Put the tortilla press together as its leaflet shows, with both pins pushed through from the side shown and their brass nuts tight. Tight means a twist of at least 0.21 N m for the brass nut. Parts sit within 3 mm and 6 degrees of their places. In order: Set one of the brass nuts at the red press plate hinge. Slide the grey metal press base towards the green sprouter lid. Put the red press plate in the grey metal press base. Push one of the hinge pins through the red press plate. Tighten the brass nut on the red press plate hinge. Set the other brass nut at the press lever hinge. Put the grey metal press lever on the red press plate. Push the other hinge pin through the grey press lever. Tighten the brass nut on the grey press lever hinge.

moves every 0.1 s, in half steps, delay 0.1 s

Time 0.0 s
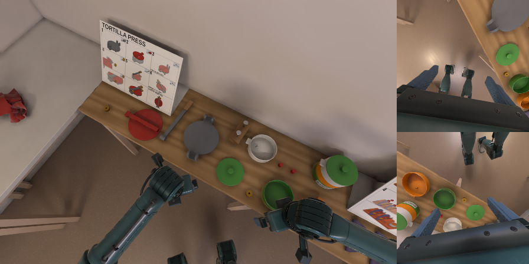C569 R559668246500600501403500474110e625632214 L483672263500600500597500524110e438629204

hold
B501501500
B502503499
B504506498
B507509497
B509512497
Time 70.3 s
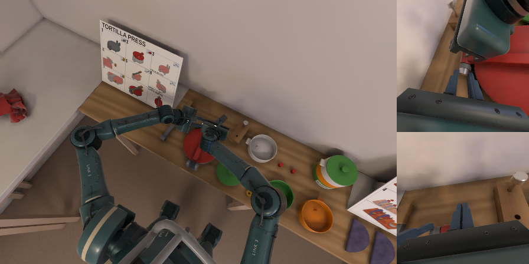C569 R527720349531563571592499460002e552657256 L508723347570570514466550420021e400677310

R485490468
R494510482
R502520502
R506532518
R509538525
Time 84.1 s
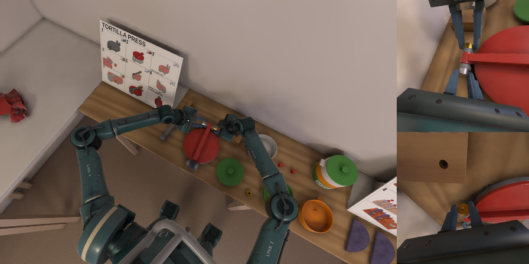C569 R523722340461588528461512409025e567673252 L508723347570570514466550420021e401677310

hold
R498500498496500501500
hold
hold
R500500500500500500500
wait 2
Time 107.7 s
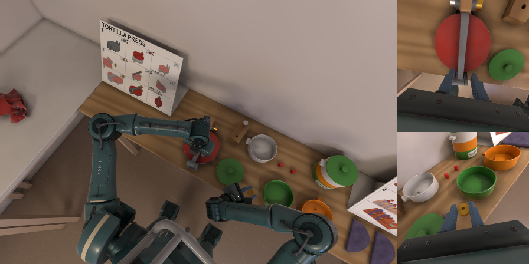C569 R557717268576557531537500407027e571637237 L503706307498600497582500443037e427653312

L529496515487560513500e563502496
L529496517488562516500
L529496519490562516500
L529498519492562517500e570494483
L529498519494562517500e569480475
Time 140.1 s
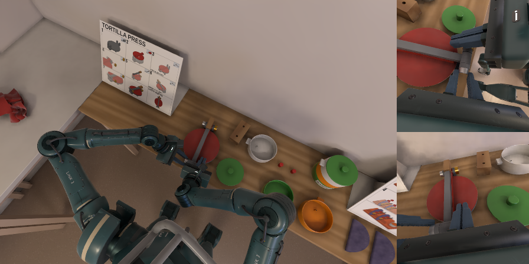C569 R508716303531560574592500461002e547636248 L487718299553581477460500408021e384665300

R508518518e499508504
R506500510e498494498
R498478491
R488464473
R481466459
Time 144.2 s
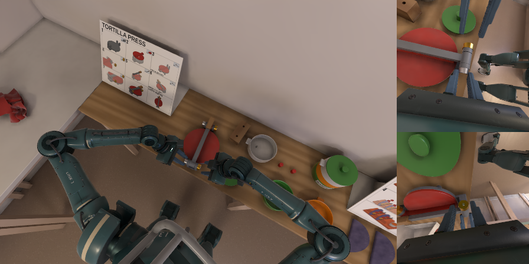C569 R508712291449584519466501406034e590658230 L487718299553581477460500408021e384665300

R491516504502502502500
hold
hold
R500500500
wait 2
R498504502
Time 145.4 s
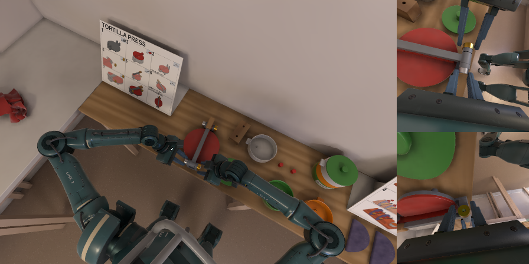C569 R504718293447582522462500407034e589661232 L487718299553581477460500408021e384665300

hold
R500500500500500500466
hold
hold
hold
R500500500496500501500
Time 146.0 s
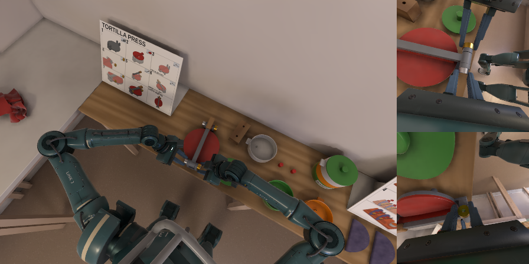C569 R504718293447582522462500407025e589661232 L487718299553581477460500408021e384665300

R500500500491500504500
R500500498484500507500
R498500498477500509500
R498500498473500510500
R498500498473502510500
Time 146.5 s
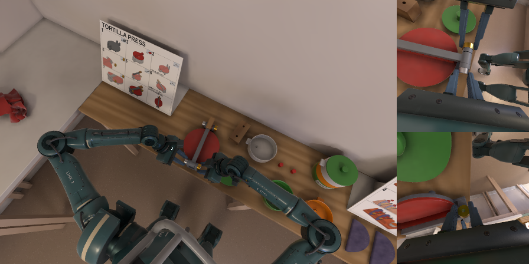C569 R504718293443582513463488408025e588664234 L487718299553581477460500408021e384665300

R498500498475502511500
R498500498475502511500
R498500498473502510500
R498500498473502512500
R498500498475500511500
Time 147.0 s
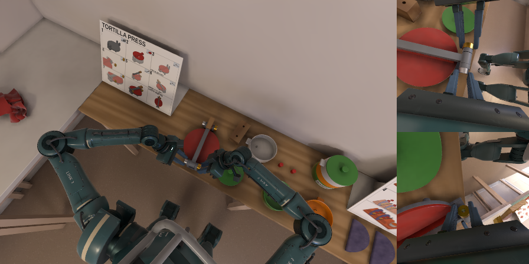C569 R503717292436576494465463414025e586670237 L487718299553581477460500408021e384665300

R498500498480500508500
R498500498485500505500
hold
R500500500502500498500
hold
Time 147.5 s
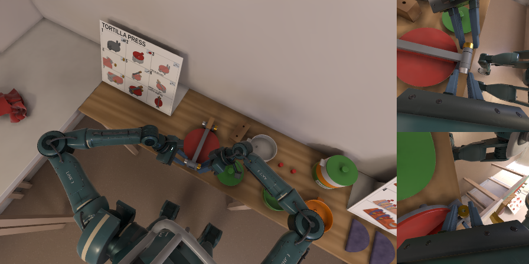C569 R503717292431570482468448421025e584673240 L487718299553581477460500408021e384665300

hold
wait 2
R500498500500500502500
R498498498497500503500
R498498498493500505500
R498498498491500504500
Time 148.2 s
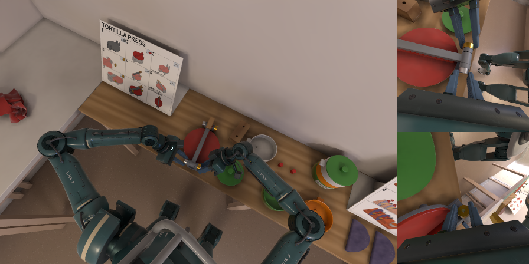C569 R503717292431570483467449421025e584673239 L487718299553581477460500408021e384665300

hold
hold
R498498498498500502510 L500500500500500500510
R498498498498500502507
hold
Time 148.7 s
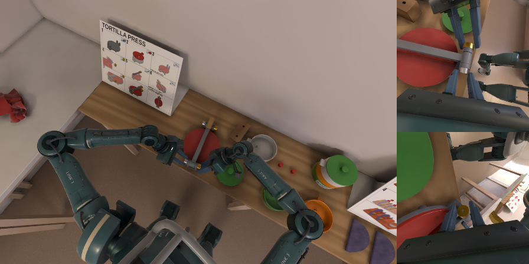C569 R503717291430568481468446422033e583674240 L487718299553581477461500408027e384665300

hold
hold
hold
R504496501 L496494501
R509490504 L493488503
R519482506 L487478505
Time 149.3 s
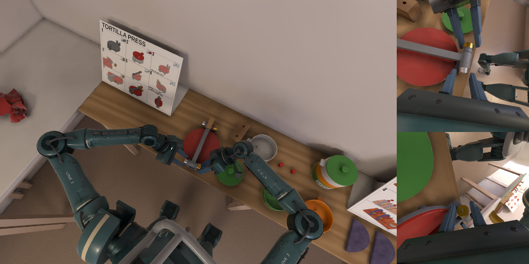C569 R504716292430568480468445423032e583674240 L487717299553581477460500408031e384665300

R527474506 L482470508
R531462509 L477458509
R531452509 L477446511
R525442508 L480438508
R521434507 L484430507
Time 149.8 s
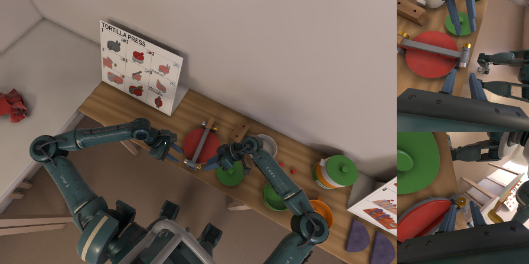C569 R511707294430568481468445423032e585670238 L482706302553581477461500408031e379664296

R515434506 L489430504
R512440503 L491438504e503480497
R508456502 L495456503e501480496
R504472501 L498472502
R500488500 L500486500
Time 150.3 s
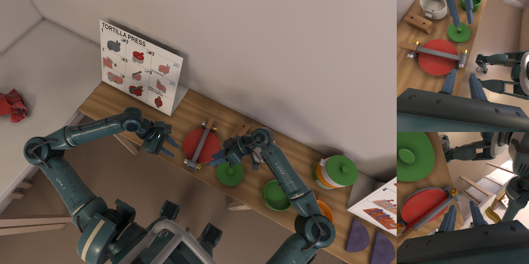C569 R514692294430568480468445423032e584663237 L479691303553582477461500408031e378660295

R500496500
L500500500
hold
hold
hold
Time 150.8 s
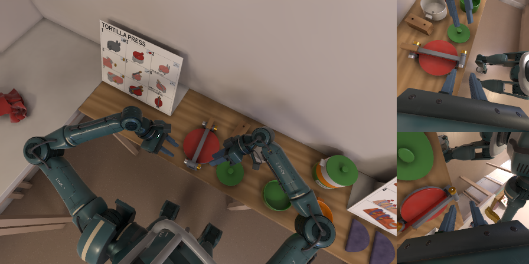C569 R514691294430568480468445423032e584662238 L479690303553582477460500408031e379659295

hold
hold
hold
hold
hold
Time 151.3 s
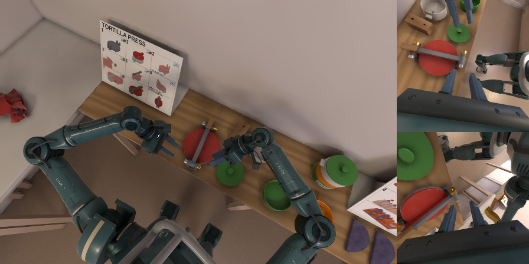C569 R514691294430568480468445423032e584662238 L479690303553582477460500408031e379659295

done
